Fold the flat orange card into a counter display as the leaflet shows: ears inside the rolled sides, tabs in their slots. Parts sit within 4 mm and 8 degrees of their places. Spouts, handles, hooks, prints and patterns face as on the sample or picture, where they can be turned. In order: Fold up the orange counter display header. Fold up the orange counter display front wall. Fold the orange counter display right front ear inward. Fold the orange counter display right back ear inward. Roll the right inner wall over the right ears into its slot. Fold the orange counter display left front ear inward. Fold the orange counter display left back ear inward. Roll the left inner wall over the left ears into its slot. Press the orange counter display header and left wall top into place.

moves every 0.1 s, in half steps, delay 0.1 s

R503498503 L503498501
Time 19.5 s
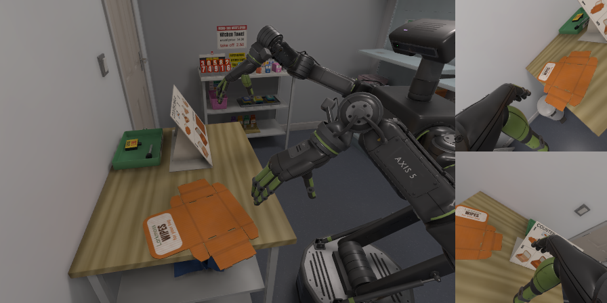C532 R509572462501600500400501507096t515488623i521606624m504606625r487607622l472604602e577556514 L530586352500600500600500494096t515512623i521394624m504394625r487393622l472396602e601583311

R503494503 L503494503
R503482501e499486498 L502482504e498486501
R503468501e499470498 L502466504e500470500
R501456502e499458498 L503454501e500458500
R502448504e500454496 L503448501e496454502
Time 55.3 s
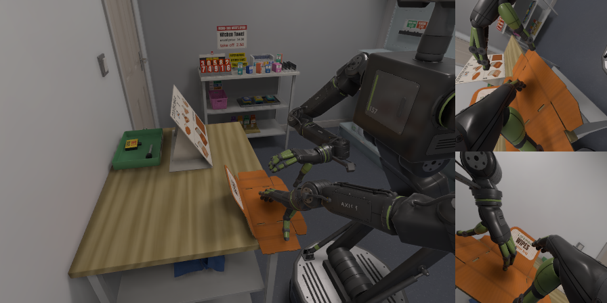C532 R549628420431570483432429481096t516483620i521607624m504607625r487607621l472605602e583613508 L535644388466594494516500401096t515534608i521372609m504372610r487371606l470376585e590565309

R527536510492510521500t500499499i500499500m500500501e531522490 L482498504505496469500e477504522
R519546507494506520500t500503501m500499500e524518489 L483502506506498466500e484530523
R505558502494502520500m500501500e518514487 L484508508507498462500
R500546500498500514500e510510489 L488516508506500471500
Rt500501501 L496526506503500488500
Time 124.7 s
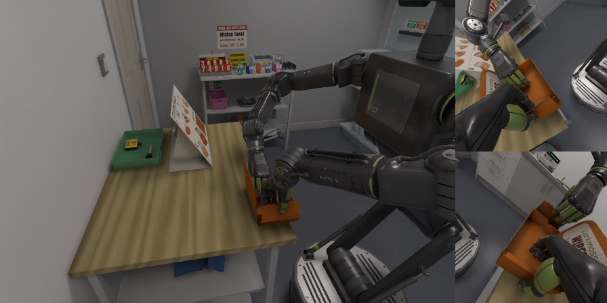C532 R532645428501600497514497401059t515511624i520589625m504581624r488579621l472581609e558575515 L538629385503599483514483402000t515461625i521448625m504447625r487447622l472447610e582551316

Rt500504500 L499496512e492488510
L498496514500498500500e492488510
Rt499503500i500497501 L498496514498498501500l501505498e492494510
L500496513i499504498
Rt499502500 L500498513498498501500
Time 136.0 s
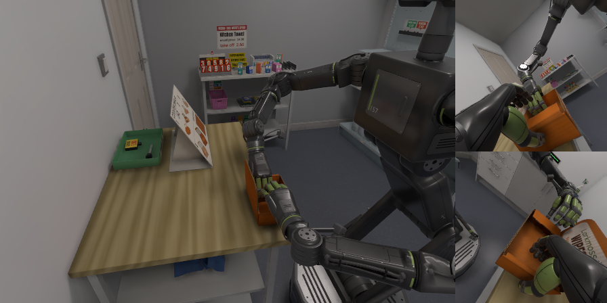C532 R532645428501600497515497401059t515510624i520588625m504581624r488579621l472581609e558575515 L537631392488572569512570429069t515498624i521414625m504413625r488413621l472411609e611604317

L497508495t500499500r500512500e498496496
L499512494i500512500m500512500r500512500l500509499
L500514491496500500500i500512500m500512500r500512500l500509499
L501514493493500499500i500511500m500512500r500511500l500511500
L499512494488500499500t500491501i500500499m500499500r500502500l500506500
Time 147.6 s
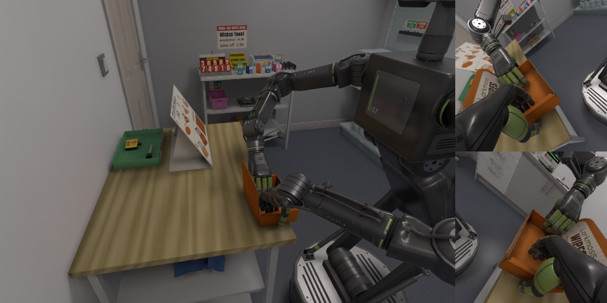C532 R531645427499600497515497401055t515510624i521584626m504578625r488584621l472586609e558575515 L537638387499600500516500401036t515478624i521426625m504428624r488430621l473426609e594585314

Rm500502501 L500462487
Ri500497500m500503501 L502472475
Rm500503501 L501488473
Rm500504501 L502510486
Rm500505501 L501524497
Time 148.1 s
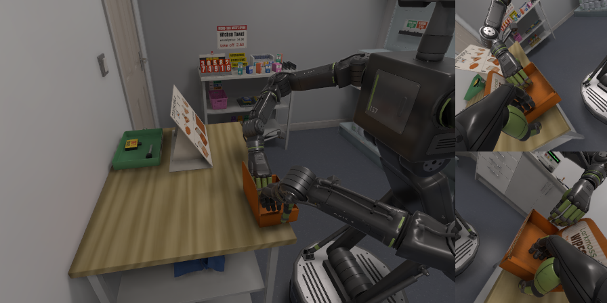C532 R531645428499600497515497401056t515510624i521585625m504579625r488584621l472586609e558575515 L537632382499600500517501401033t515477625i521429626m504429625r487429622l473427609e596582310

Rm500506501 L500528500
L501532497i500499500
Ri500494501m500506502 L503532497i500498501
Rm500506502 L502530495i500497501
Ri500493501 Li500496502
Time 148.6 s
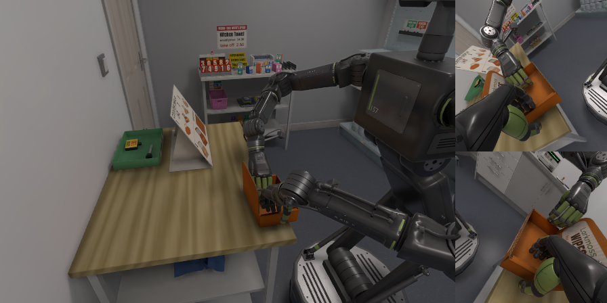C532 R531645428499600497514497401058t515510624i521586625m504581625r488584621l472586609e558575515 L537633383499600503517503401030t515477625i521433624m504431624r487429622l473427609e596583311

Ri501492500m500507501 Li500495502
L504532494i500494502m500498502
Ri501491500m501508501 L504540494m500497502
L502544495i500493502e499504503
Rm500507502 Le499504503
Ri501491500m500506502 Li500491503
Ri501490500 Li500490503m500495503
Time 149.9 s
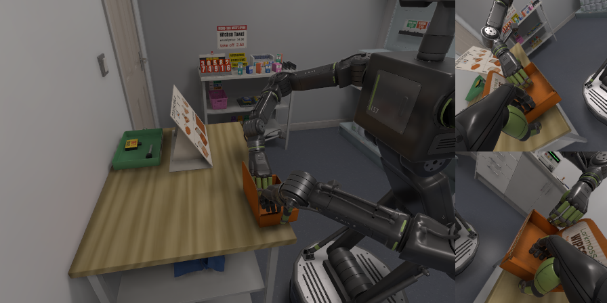C532 R531645428499600497514497401058t515510624i521584625m504583625r488584621l472586609e558575515 L537633382498600503517503401033t515477625i521430626m504428626r487429622l473427609e596582310

R480512505i501489500 L488516499m500498501
R463510502m499506502 L474516497m499499501
R450510497i500495500m498504502 L460514490i500504499m499499502
R445510495i499500500 L453512489i500508498m499500501
R451510494i499507500m498500501e483498464 L457510489i500508498m499501500
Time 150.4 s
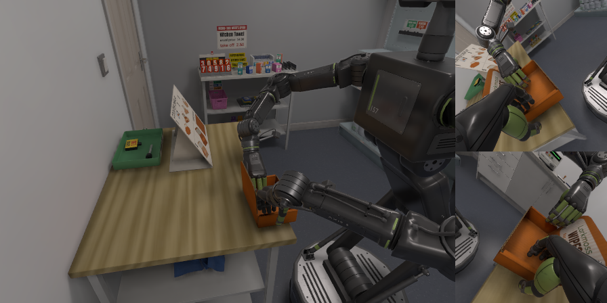C532 R525644427500600499516499401055t515510624i522574625m505588626r488584621l473586609e556576511 L533633381499600502516502401038t515477625i521422627m504427626r487429622l473427609e594582312

R463512497i499509500m498499501 L469510490
Rm498498501l498500500 L484508494i500504499m500501500l499500500
R494510505i500504500m498498501 Li500505499m500501500
Ri500503500m499497501
Ri500501500m499496501l498500500 Li500505499l499500500
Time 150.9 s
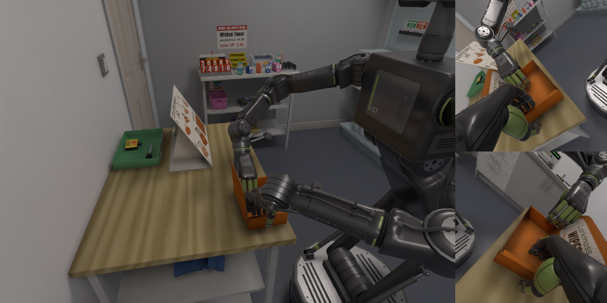C532 R518644425499600499516499401060t515510624i521583625m504587626r488584621l473586609e554576506 L526633380499600501516502401034t515477625i521428626m504429625r487429622l473427609e590582316

R500500500500500500500m499495501l497500500
Li499505499m500501501l498500500
Rm500495500 Li499506499
Rm500495500 Lm500501501
R502498499500500500500l499501500
Rm501495500l499502500 Lm500501500
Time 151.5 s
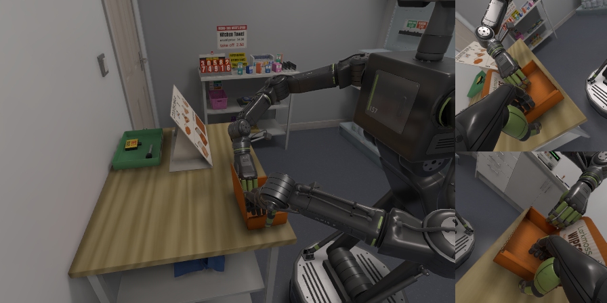C532 R518644425499600498517498401059t515510624i521584625m503584626r488584621l472585609e554576507 L526633380499600501516502401033t515477625i521429625m504429625r487429622l472428609e590582315

hold
Rm501498499 Li500505499
hold
Rt500494500i500506500m501507500r500506500l500505499 L502502495t500509500i501496500m500490501r500491500l499491500
Rm500509500 L502490495i501494500m500488501l499490500
R499486503504502500500l501504499 L507474492i501493500m500488501l500490500
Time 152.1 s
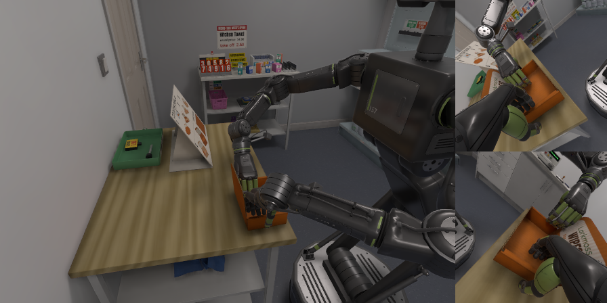C532 R518644425499600498517498401058t515510624i521585625m504582625r488585621l472588609e554576507 L526633380499600501516501401035t515478625i521429625m504429625r487428622l472426609e590582315

R496462506508502498500i500501500 L517456485i500495500m500497500l501494500
R496438506 L535446471m500501499l501499500
R500426504 L554444451l501502500
R510426517l500499500 L567446436
R523434551e519462555 L571446430m500501500
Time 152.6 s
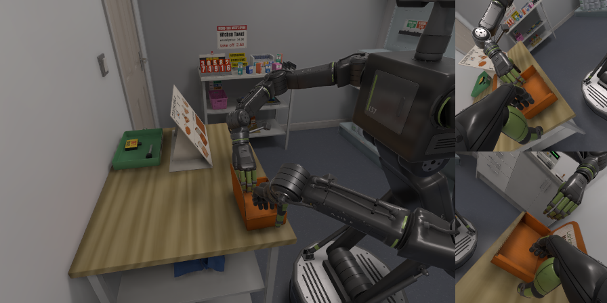C532 R517633426500600501516501401070t515505624i521589625m504589625r488590621l473592608e553570508 L533623373499600500517500401051t515486625i521421625m504420625r487420622l473417609e596577308

R530442579l500499501e532462573 L558456445
R536446591l500498501 L530478475
R532454584 L507494497
R521464561l500501500
R512478536
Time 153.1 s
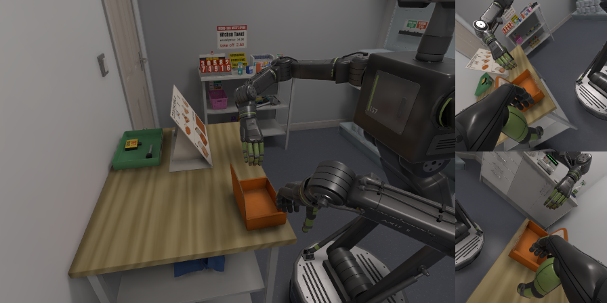C532 R525617445499600501516501401070t515504624i521589625m504589625r488590621l473590609e562561527 L544614361499600500517500401050t515486625i521421625m504421625r487420622l473418609e609572299

R509490514 L502500499
hold
hold
hold
hold
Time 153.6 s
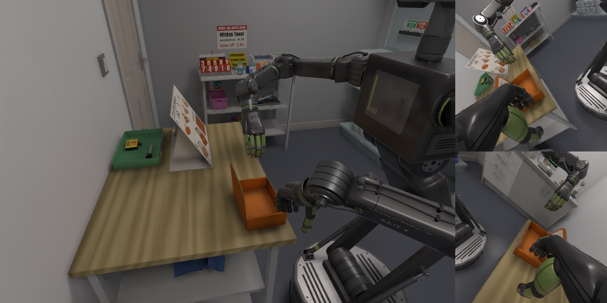C532 R527615449500600501516501401070t515504624i521589625m504589625r488590621l473592608e565560531 L544614361500600500517500401050t515486625i521421625m504421625r487420622l473418609e609572299

hold
R503498503
R505498502
hold
R503498501
hold
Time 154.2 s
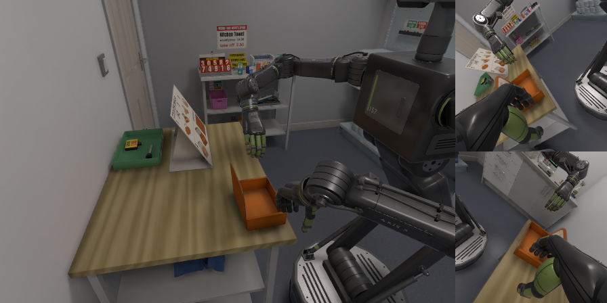C532 R527615449500600501516501401070t515504624i521589625m504589625r488590621l473592608e565560531 L544614361500600500517500401050t515486625i521421625m504421625r487420622l473418609e609572299

hold
hold
hold
hold
hold
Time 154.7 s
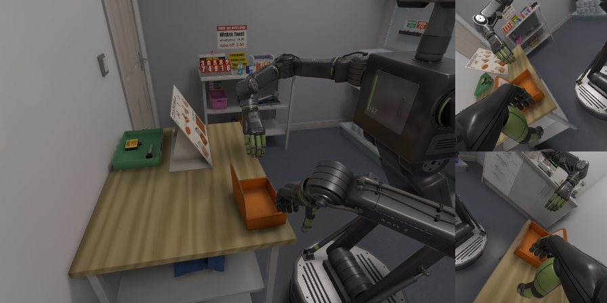C532 R527615450500600501516501401070t515504624i521589625m504589625r488590621l473592608e565560531 L544614361500600500517500401050t515486625i521421625m504421625r487420622l473418609e609572299

hold
hold
hold
hold
hold
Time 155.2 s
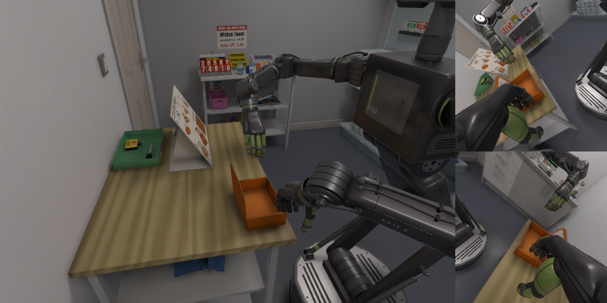C532 R527615450500600501516501401070t515504624i521589625m504589625r488590621l473592608e565560531 L544614361500600500517500401050t515486625i521421625m504421625r487420622l473418609e609572299

done
